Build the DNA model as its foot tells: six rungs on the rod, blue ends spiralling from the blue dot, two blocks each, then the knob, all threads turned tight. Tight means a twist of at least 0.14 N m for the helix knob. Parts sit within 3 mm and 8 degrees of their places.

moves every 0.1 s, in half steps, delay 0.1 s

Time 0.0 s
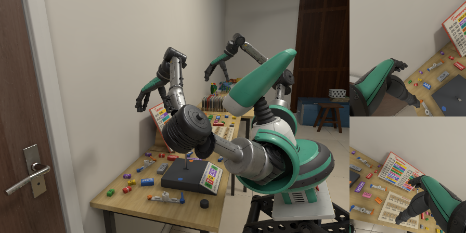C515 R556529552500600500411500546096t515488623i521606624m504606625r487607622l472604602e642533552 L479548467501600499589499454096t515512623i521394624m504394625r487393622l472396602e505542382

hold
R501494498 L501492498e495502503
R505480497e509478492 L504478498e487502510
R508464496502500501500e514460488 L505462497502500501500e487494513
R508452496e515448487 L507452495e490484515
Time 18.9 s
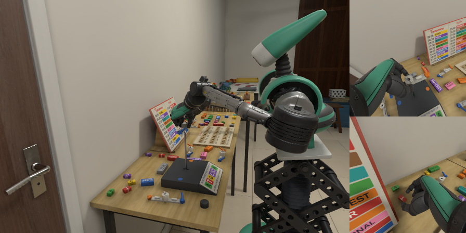C515 R517613644450585482465500594017t515524624i515569625m506544574r490540566l478539559e631585605 L508568477519589542592499461011t515472624i515436625m507455563r490457556l478458551e565542375

L501508498
L500510500
L500510500
L500510500
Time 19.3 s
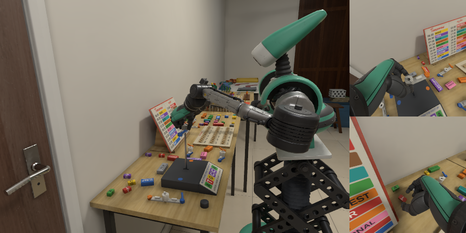C515 R517613644450585482465500594017t515524624i515569625m506544574r490540566l478539559e631585605 L508571477519589542592499461011t515472624i515436625m507455563r490457556l478458551e566542375

L500508500
L500508500
L500510500
L500510500
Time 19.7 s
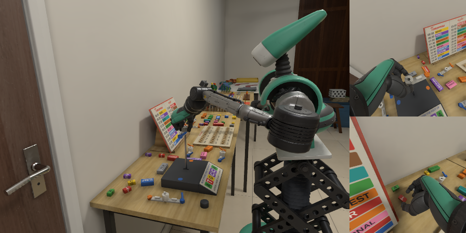C515 R517613644450585482465500594017t515524624i515569625m506544574r490540566l478539559e631585605 L508573477519589542592499461011t515472624i515436625m507455563r490457556l478458551e566542375

L500508500
L500508500
L500500500
hold
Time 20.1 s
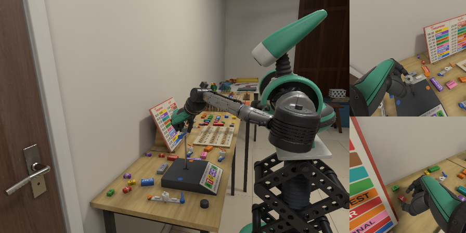C515 R518613644450585482465500594017t515524624i515569625m506544574r490540566l478539559e631585605 L508573477519589542592499461011t515471624i515436625m507455563r490457556l478458551e566542375

hold
hold
hold
hold
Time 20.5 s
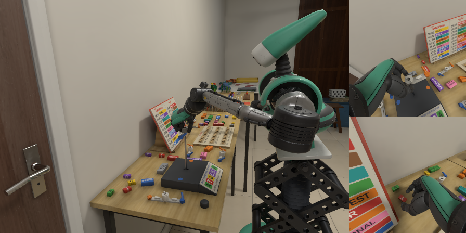C515 R517613644450585482465500594017t515524624i515569625m506544574r490540566l478539559e631585605 L508573477519589542592499461011t515472624i515436625m507455563r490457556l478458551e566542375

hold
hold
L497500500
L497502500
hold
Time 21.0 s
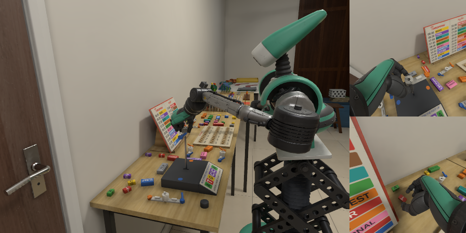C515 R517613644450585482465500594017t515524624i515569625m506544574r490540566l478539559e631585605 L508573477519589542592499461011t515472624i515437625m507455563r490457556l478458551e566542375

L501502498
L503502500
L503500500
hold
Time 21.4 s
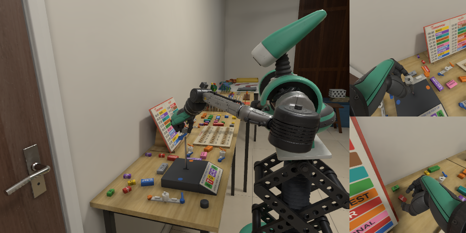C515 R517613644450585482465500594017t515524624i515569625m506544574r490540566l478539559e631585605 L508574477519589542592499461011t515472624i515436625m507455563r490457556l478458551e566542375

L500500500
hold
hold
L500500500
L500500500
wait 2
L500500500
L500502500
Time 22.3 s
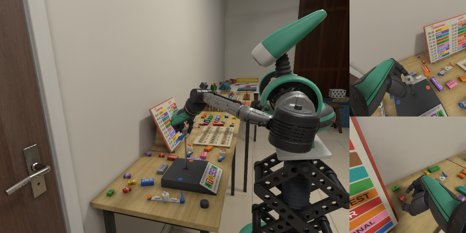C515 R517613644450585482465500594017t515524624i515569625m506544574r490540566l478539559e631585605 L508574477519589542592499461011t515472624i515436625m507455563r490457556l478458551e566542375

hold
hold
hold
L500520500
L502544501
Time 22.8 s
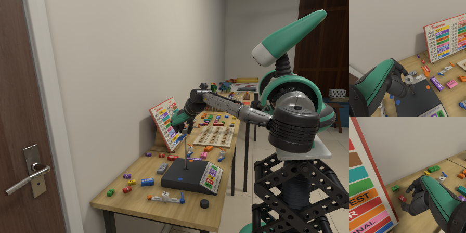C515 R517613644450585482465500594017t515524624i515569625m506544574r490540566l478539559e631585605 L508575477519589542592499461011t515472624i515436625m507455563r490457556l478458551e566542375

L503562500
L501570498
L502576501
L502578501
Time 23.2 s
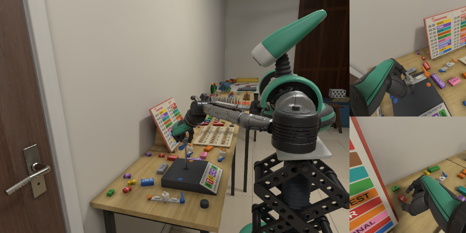C515 R517613644450585482465500594017t515524624i515569625m506544574r490540566l478539559e631585605 L508587477519589542592499461011t515472624i515436625m507455563r490457556l478458551e567543374

L502578501
L502576501
L503568500
L503558500
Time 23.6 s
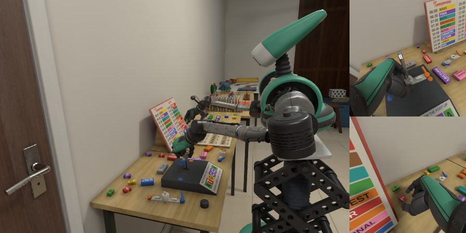C515 R517613644450585482465500594017t515524624i515569625m506544574r490540566l478539559e631585605 L508604477519589542592499461011t514472624i515436625m507455563r490457556l478458551e565547375

L502544501
L502530501
L503514500
Lt501490498i502510497
